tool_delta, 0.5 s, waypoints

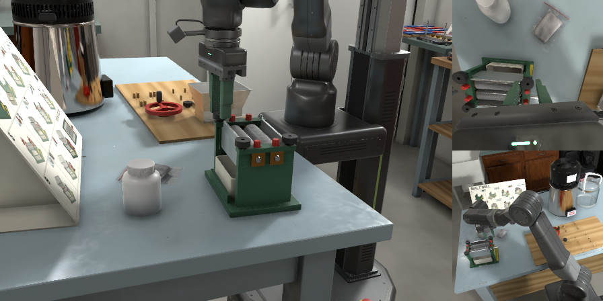R -3 281 936, 0 100 0, -44 0 90, 34. Base. Camera 1256, 1 36 93, 100 -3 0

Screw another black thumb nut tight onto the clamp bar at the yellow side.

R501500500499500364500 B500500500
